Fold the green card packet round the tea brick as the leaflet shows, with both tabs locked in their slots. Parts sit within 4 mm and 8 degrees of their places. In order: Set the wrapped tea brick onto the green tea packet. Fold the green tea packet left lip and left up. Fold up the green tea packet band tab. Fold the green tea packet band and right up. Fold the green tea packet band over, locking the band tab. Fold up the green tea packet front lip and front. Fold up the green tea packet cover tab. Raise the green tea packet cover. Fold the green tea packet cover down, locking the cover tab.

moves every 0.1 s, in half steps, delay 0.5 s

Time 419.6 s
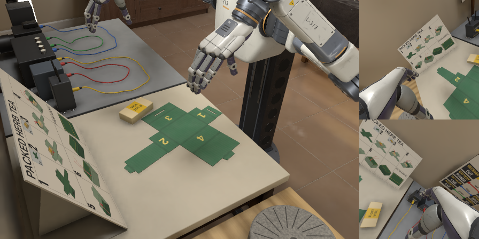C538 R450595484500600500413500451096t515488623i521606624m504606625r487607622l472604602e459578573 L522594408500600500587500549096t515512623i521394624m504394625r487393622l472396602e608597413

hold
B500504500
B500513500
B500526500
B500540500
B500551500
B500560500
B500566500
B500568500
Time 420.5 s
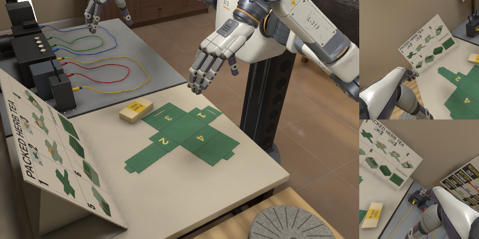C538 R451595482500600500413500451096t515488623i521606624m504606625r487607622l472604602e460578571 L523594406500600500587500549096t515512623i521394624m504394625r487393622l472396602e609597412

B500567500
B500562500
B500556500
B500546500
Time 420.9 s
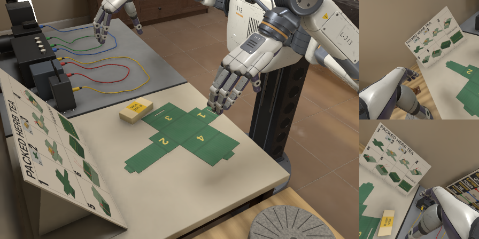C538 R462595463500600500413500451096t515488623i521606624m504606625r487607622l472604602e469578555 L534594387500600500587500549096t515512623i521394624m504394625r487393622l472396602e618597395

B500535500
B500522500
hold
hold
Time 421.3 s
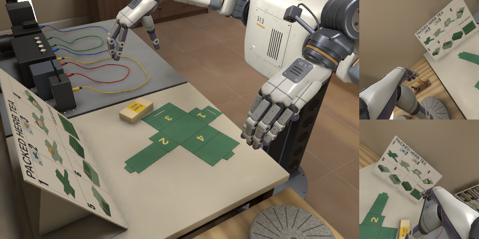C538 R476595439500600500413500451096t515488623i521606624m504606625r487607622l472604602e483578531 L547594363500600500587500549096t515512623i521394624m504394625r487393622l472396602e632597371

hold
hold
hold
B500500500
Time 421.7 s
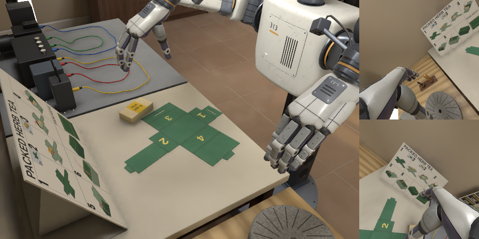C538 R482595428500600500413500451096t515488623i521606624m504606625r487607622l472604602e490578517 L554595351500600500587500549096t515512623i521394624m504394625r487393622l472396602e639597358

hold
R501502498499500498500
R504504493496498493500
R511506483493494488500
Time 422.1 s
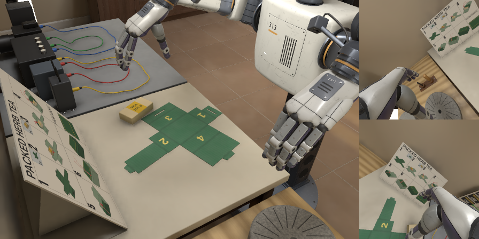C538 R482595429500600500413500451096t515488623i521606624m504606625r487607622l472604602e490578517 L553594352500600500587500549096t515512623i521394624m504394625r487393622l472396602e639597358

R516508475490492485500e499508498
R519510470487490480500e498510499
R523510465483490474500e497514497
R529508459479490467500e496520493
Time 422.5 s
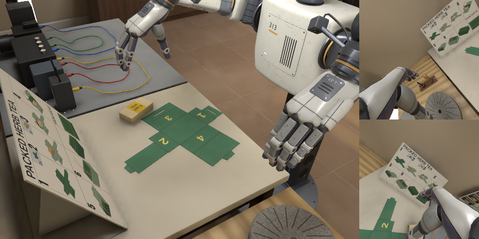C538 R482595429501600500413501451096t515488623i521606624m504606625r487607622l472604602e490578517 L553594352500600500587500549096t515512623i521394624m504394625r487393622l472396602e639597358

R535504454476490462500e496526493
R538500451473490457500e496528493
R540492449468490453500e495528496
R540484449466492446500e495528496
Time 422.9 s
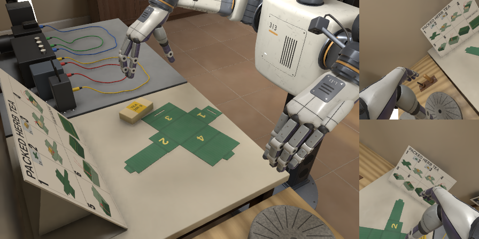C538 R485597424512599493416507446096t515488623i521606624m504606625r487607622l472604602e490580517 L553594352500600500587500549096t515512623i521394624m504394625r487393622l472396602e639597358

R539474451463496441500e495530496
R539466453465500435500e496532499
R533458458467504430500e496532499
R527450464468506424500e496534501
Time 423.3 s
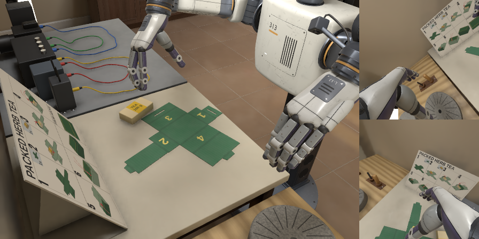C538 R493597414537591480423518438096t515488623i521606624m504606625r487607622l472604602e489584515 L553594352500600500587500549096t515512623i521394624m504394625r487393622l472396602e639597358

R520444475474510419500e494530505
R515442484480510413500e495530511
R511440491488510407500e495524511
R509446498497508403500e495524511
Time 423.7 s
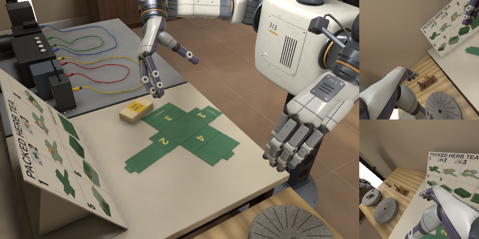C538 R502591404568563464435531431096t515488623i521606624m504606625r487607622l472604602e489589514 L553594352500600500587500549096t515512623i521394624m504394625r487393622l472396602e639597358

R507450506509506400500e494516519
R505458512516502396500e494516521
R501462517524498392500e493512523
R501470519531492388500e495514525
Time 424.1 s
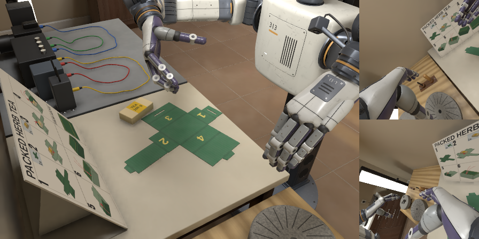C538 R507578399587514452453551428096t515488623i521606624m504606625r487607622l472604602e488595515 L553594352500600500587500549096t515512623i521394624m504394625r487393622l472396602e639597358

R498476520538488386500e494512527
R494486519544484386500e494508527 Le500500500
R489490517547480383500e494506527 Le502496501
R483498516548478381500e494508527 Le502500501
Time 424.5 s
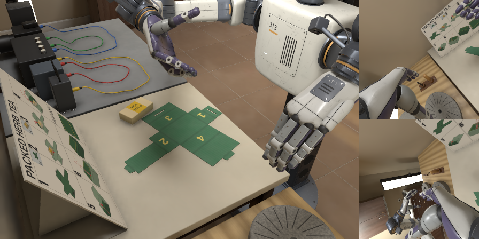C538 R507567400576462448492574433096t515488623i521606624m504606625r487607622l472604602e487598518 L553594352500600500587500549096t515512623i521394624m504394625r487393622l472396602e639597358

R475502513548478379500e493510529
R466506511548478379500e496508528 Le504496501
R457508506545480382500e496508528
R443510502541488383500e496508526
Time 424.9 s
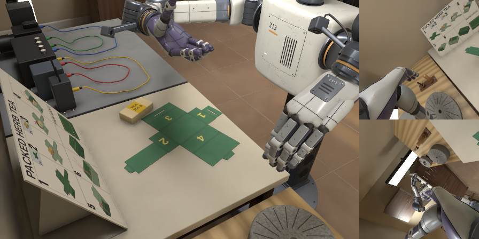C538 R505562403539432438553572455096t515488623i521606624m504606625r487607622l472604602e486600523 L553594352500600500587500549096t515512623i521394624m504394625r487393622l472396602e639597358

R426512495538498386500e497506524
R407518489536512392500e497504518
R394526485537524403500e498502514
R391536489540532416500e498502508
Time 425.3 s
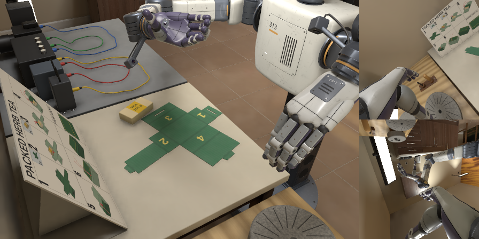C538 R498562405497441419596520482096t515488623i521606624m504606625r487607622l472604602e485601528 L553594352500600500587500549096t515512623i521394624m504394625r487393622l472396602e640596358

R400546493543534433500
R418556501547530447500e499504502
R437560508550524457500e500502500
R458564517553516462500e500502500
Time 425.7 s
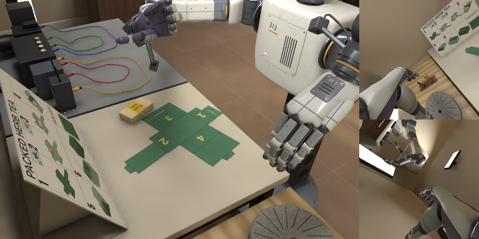C538 R483566403465478409587455478096t515488623i521606624m504606625r487607622l472604602e484602532 L553594352500600500587500549096t515512623i521394624m504394625r487393622l472396602e640596358

R476570526554510466500e499502498
R492574533553502470500e498500499
R502576542554496472500e499502502
R509574548553490476500e499504502
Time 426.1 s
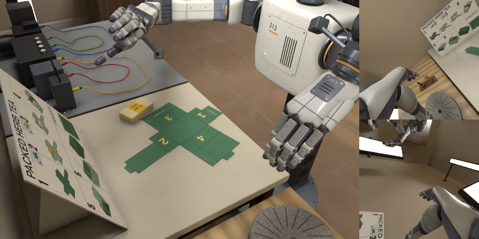C538 R464578402447522418554435447096t515488623i521606624m504606625r487607622l472604602e484602534 L553594352500600500587500549096t515512623i521394624m504394625r487393622l472396602e639596358

R515574556552484478500e500506506
R517574563549480481500e500508508
R515570569546478485500e500512508
R511568574546476486500e500514506
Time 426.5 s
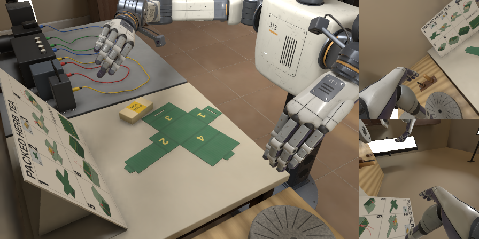C538 R460592408452559435538447424096t515488623i521606624m504606625r487607622l472604602e484602534 L553594352500600500587500549096t515512623i521394624m504394625r487393622l472396602e640596358

R510564578543474488500e500514506
R508560578539472489500
R508556578534472489500
R506550577530472490500
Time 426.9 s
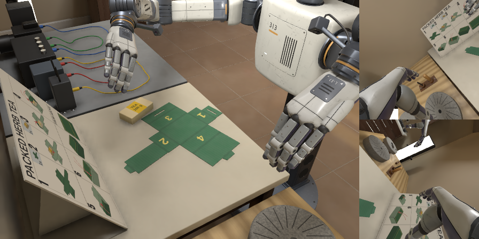C538 R464607420468583454541469414096t515488623i521606624m504606625r487607622l472604602e484603535 L553594352500600500587500549096t515512623i521394624m504394625r487393622l472396602e640596358

R507544575528472490500e501514511
R506538571526474491500e500514506
R503532566522474490500e501514504
R503528559517476491500e500510506
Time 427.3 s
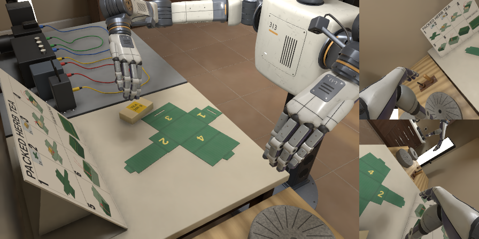C538 R466619435481594474554488417096t515488623i521606624m504606625r487607622l472604602e484606537 L553594352500600500587500549096t515512623i521394624m504394625r487393622l472396602e640596358

R502522555515478490500e502512507
R504518549513480491500
R505516541511484493500
R502512534510486495500
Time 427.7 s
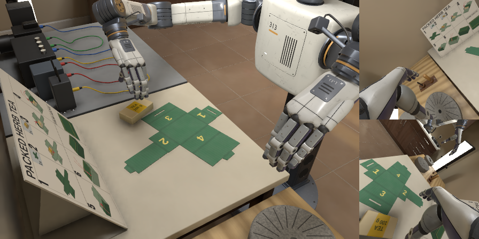C538 R468628449490599488568498427096t515488623i521606624m504606625r487607622l472604602e484609539 L553594352500600500587500549096t515512623i521394624m504394625r487393622l472396602e640596358

R501510525507490496500
R501506519505492497500
R501504511
R501500504501498498500
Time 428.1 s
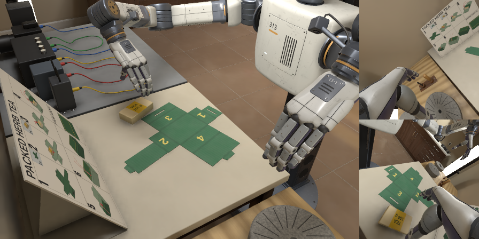C538 R469632460497600496578500437096t515488623i521606624m504606625r487607622l472604602e484611541 L553594352500600500587500549096t515512623i521394624m504394625r487393622l472396602e640596358

hold
R500500500
hold
hold
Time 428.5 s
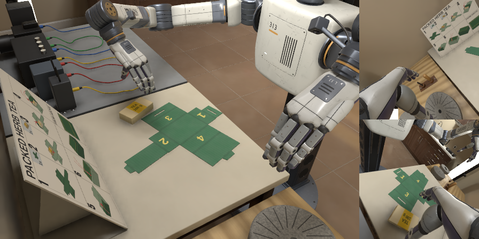C538 R469633465500600500582500442096t515488623i521606624m504606625r487607622l472604602e485612542 L553594352500600500587500549096t515512623i521394624m504394625r487393622l472396602e640596358

Lt500501500i500499500
Lt500506498i500493497m500496498r500499499
Lt500514493i500484491m500489494r500492496l500496497
Lt502520487i500479485m500481487r500484490l499489492
Lt502518486i500483487m500481486r500482488l499485488
Lt499510491i500489490r500488491l498485486
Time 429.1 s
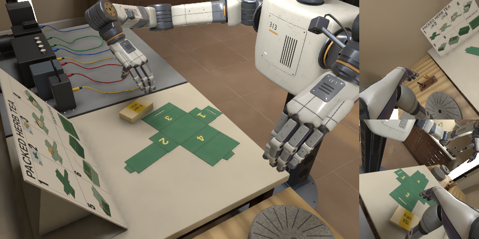C538 R469633465500600500582500443096t515488623i521606624m504606625r487607622l472604602e485612542 L553594352500600500587500549096t515512623i521394624m504394625r487393622l472396602e640596358

Li500494494m500493494r500493494
Lt499502498r500494495
Lt500501498m500499499l499497496
Rt500510501i500490501m500489500r500489500l500492504 L494506513500506500500
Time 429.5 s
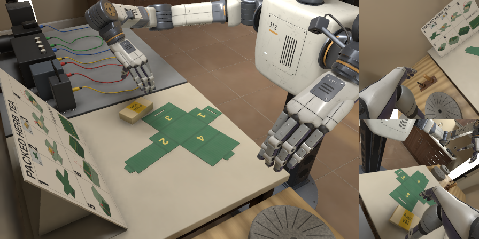C538 R469633465500600500582500443096t515488623i521606624m504606625r487607622l472604602e485612542 L553594352500600500587500549096t516529614i521378615m504379616r487382615l472390598e640596358

R500504500t500509502i500496501m500497500r500494500l500496502 L481520536500520500500l499497496
R498506499t500504501i500498501m500498500r500498500l500499501 L470534560500534500500
R498510499t500504500i500496500m500495500r500496500l500501500 L462542572500540500500l499497496
R496508499i500495500m500495500r500495500l500496502 L461542574500542500500
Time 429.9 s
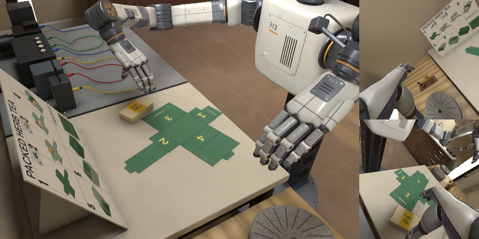C538 R469633465500600500582500443096t515488623i521606624m504606625r487607622l472604602e485612542 L553594352500600500587500549096t515536607i521370607m504369608r487371606l471380590e640596358

R499508498m500495500r500496500l500498501 L463542575500542500500l499497496
R499508498t500504500r500498500l500496502 L463540575500542500500
R499510498t500520501i500490501m500493500 L463542575502540501500l499497496
R498510499t500506501i500497501m500498500 L462540572502540501500
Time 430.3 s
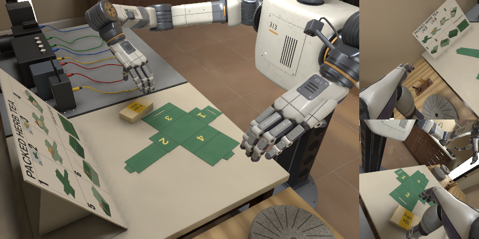C538 R469634465500600500582500443091t515495625i521601626m504602625r487601622l472601604e485612542 L549598359500600500593500536096t515536606i521370607m504370608r487369605l471380589e639597358

R496510499t500495500i500500499 L461542574502542501500l499497496
R498508499t500488499i500504499 L462540572500542500500l499497496
R498508499 L463542575500542500500
R498506499i500501500m500501500 L461542574500540500500l499497496
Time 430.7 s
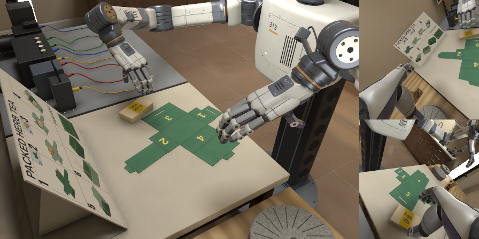C538 R469636465500600500582500443080t515501625i521596625m504596625r488596622l472596607e485613542 L542606373500600499599500510096t515536606i521370607m504370608r487369605l470379588e635600357

R498508499 L461542574502542501500l499497496
R498506499 L461540574502542501500
R498508499 L463542575502542501500
R498506499 L463542575500540500500
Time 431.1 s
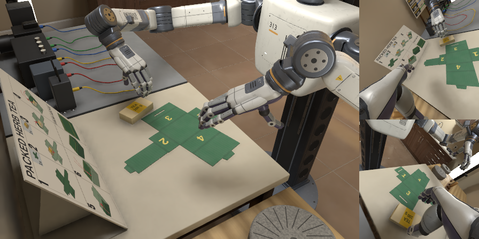C538 R469637464500600500582500443078t515501625i521594625m504594625r488595622l472595607e485613542 L535614387500600500599500483096t515536606i521370607m504370608r487369605l470378587e628603357

R498506499 L462542572500540500500e438518511
R498506499 L461540574499540502500e433518516
R498506499 L462540572499542502500
R498504499 L463540575500542500500
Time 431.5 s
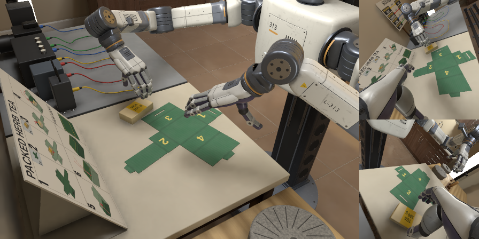C538 R468639464500600500582500443080t515499625i521594625m504594625r488595622l472595607e485614541 L528622401500600500590500457096t515536606i521370607m504370608r487369605l470377586e617607357

R498504499 L461540574500542500500
R498506499 L461542574500540500500
R500506500 L464542573502540501500
R500504500 L465538569502538501500
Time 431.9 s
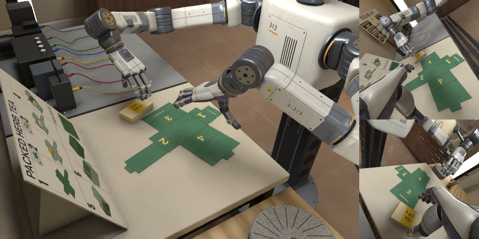C538 R468640464500600500582500443080t515499625i521594625m504594625r488595622l472595607e485615541 L521629415500600500576500435096t515536606i521370607m504370608r487369605l470377586e605611359

R500504500 L469536564500536500500
R498504499 L474528553500528500500
R498504499 L480520538500520500500
R501504498 L486514525499514502500
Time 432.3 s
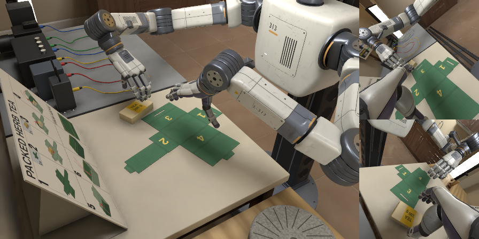C538 R468641464500600500582500443080t515499625i521594625m504594625r488595622l472595607e485615541 L514637429500600499556499417096t515536606i521370607m504370608r487369605l470377586e590616365

L490512520499512502500
R501502498 L493510517
L495506509500504500500
hold
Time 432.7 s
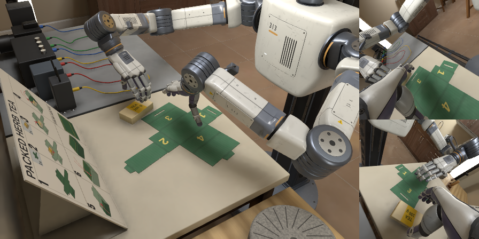C538 R467642464500600500582500443080t515499625i521594625m504594625r488595622l472595607e485616541 L508643440501600500536500407096t515536606i521370607m504370608r487369605l470377586e578620372

R500500500
hold
R500502500 L500502500
R500518500 L500522500e504506499
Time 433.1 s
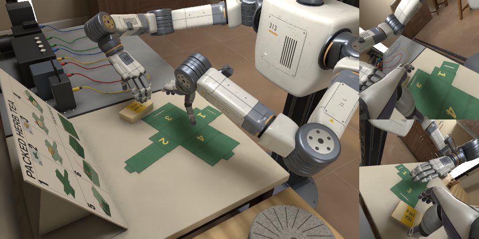C538 R467642464500600500582500443080t515499625i521594625m504594625r488595622l472595607e485616541 L506645444500600500530500405096t515536606i521370607m504370608r487369605l470377586e574621376

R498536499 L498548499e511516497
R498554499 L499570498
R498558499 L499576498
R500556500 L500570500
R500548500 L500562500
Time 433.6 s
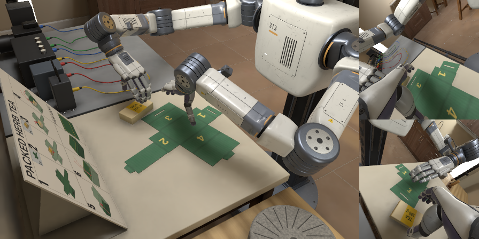C538 R467642464500600500582500443080t515499625i521594625m504594625r488595622l472595607e485616541 L506646444500600500530500404096t515536606i521370607m504370608r487369605l470377585e574621376

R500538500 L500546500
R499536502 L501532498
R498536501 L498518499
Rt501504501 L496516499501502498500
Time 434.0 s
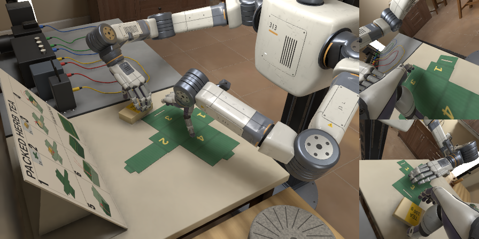C538 R467652464500600500582500443080t515499625i521594625m504594625r488595622l472595607e486620541 L506658444500600500530500404096t515536606i521370607m504370608r487369605l470377585e576626376

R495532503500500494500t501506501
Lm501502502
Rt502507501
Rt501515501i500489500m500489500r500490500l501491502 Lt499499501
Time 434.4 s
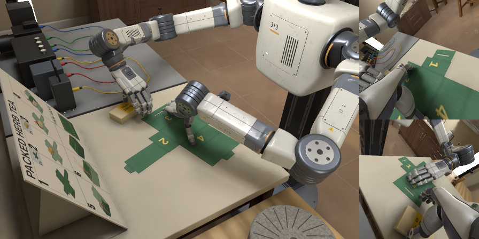C538 R468655463498600500582502443084t514496624i521594625m504594625r488595622l472595607e486622542 L506665444499600500530501405096t515536606i521370607m504368607r487369605l470377585e578630377

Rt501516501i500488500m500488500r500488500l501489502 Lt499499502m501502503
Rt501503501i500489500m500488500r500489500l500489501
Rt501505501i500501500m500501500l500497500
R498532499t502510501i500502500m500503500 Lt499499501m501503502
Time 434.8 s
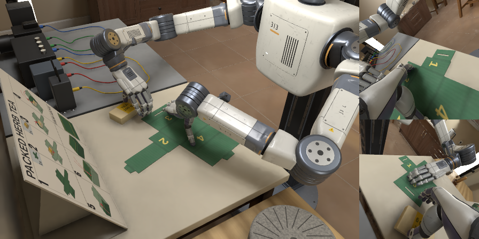C538 R468655463496600501582504442083t514496624i521594625m504594625r488595622l472595607e486622542 L506665444499600501529501404096t516537605i521370607m504369607r487369605l470377585e578631376

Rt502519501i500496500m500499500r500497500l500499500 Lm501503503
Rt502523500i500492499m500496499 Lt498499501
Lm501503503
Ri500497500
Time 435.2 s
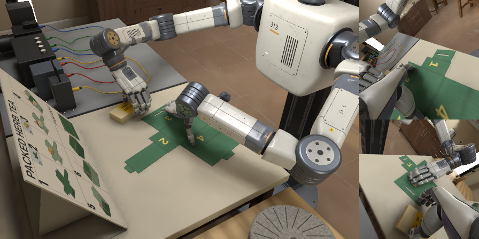C538 R467655464496600501582504442069t513498624i521582625m504582626r488583622l472583609e486622542 L506665444499600501529501404096t516537606i521370607m504369608r487369605l470377585e578631376

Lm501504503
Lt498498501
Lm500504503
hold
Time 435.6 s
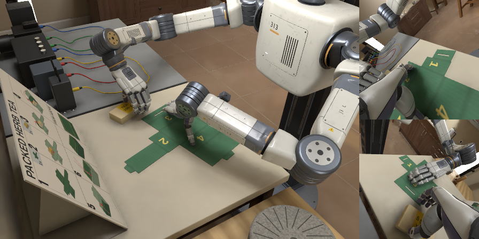C538 R467655464495600501581504442065t513501624i521578625m504582625r488580622l472582609e486622542 L506665444499600501530501404096t516537606i521370607m504369608r487369605l470376585e578631376

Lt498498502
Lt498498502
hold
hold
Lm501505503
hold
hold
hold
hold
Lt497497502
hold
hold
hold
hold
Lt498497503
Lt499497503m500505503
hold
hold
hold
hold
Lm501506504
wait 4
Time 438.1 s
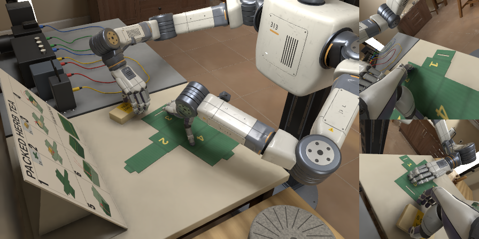C538 R467655464495600501581504442062t513502624i521577625m504581625r488580622l472582609e486621542 L506665444499600501529502404096t515537606i521370607m504369608r487369605l469376585e578631376

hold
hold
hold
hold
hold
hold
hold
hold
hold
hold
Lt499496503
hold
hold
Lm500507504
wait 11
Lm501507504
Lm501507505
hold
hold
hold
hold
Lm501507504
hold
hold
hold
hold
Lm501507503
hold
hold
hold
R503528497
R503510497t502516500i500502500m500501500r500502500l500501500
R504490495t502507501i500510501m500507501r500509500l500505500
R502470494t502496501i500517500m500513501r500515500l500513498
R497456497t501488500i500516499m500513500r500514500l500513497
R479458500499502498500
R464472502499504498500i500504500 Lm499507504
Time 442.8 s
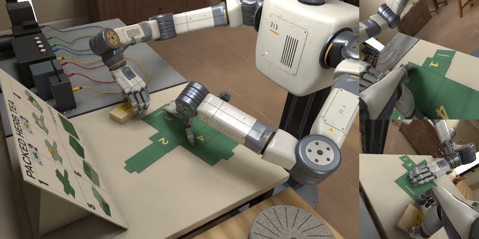C538 R467655464496600501581504442062t513502624i521577625m504581625r488580622l472582609e486621542 L506665444499600501529502404096t515537606i521370607m504370608r487369605l469376585e578631376

R454484501501506498500m500501500 Lm499507504
R460490501 Lm499507505
R475496501 Lt498496504
R488500499 L500514500497500497500
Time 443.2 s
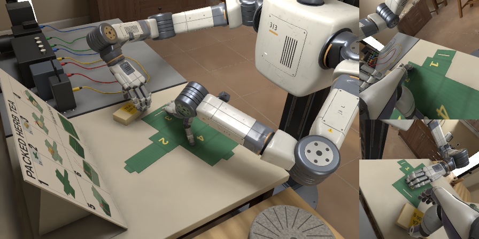C538 R467649464499600500582501442079t515500625i521594625m504594625r488595622l472595607e486620541 L506665444499600501529502404096t516537606i521370607m505369608r487369605l469376585e578631376

Lt497496503
hold
Lm498507504
Lt498496503
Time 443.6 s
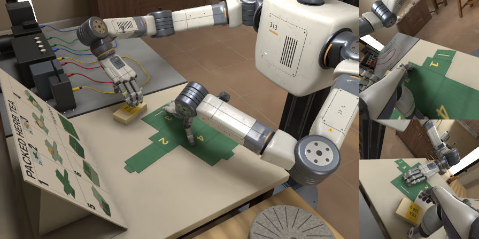C538 R460646464500600500580500440084t515497624i521596625m504596625r488596622l472597606e485616538 L506665444499600501529502404096t516537606i521370607m505369608r487369605l469376585e578631376

hold
R496504501
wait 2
R496504499
hold
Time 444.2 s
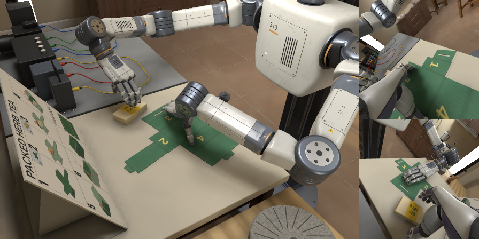C538 R459646464500600500580500440084t515497624i521596625m504596625r488596622l472597606e485616537 L506665444499600501529502404096t515537606i521370607m504370608r487369605l469376585e578631376

hold
R509520492500494500500e500502500 Lm498506504
R517536486500490500500
R517554486500490500500
R509558492
R501552496
